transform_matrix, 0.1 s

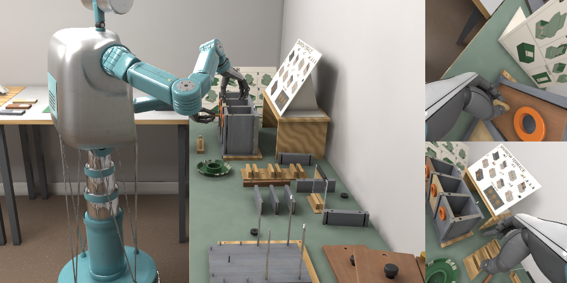R 460 -310 304, 0 0 -100, 100 0 0, 60, tips 15 9 124, 24 84 126, 7 84 125. L 597 112 94, 90 -44 -5, -15 -40 91, 4, tips 15 -36 124, 24 -56 126, 6 -55 125. Base. Camera -421 -1787 788, 44 82 -36, 88 -47 2
right matrix: -0.005 1.000 0.001 0.460 1.000 0.005 -0.005 -0.310 -0.005 0.001 -1.000 0.304; gripper: 0.060; thumb: 0.015 0.009 0.124; index: 0.024 0.084 0.126; middle: 0.007 0.084 0.125
left matrix: 0.418 -0.149 0.896 0.597 0.804 -0.398 -0.441 0.112 0.422 0.905 -0.047 0.094; gripper: 0.004; thumb: 0.015 -0.036 0.124; index: 0.024 -0.056 0.126; middle: 0.006 -0.055 0.125
base: 0.000 0.000 0.000

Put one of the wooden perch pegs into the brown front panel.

right matrix: -0.005 1.000 0.000 0.461 1.000 0.005 -0.005 -0.311 -0.005 0.000 -1.000 0.304
left matrix: 0.419 -0.150 0.896 0.599 0.804 -0.398 -0.442 0.111 0.423 0.905 -0.046 0.095; gripper: 0.000; thumb: 0.017 -0.048 0.120; index: 0.022 -0.049 0.123; middle: 0.006 -0.050 0.123
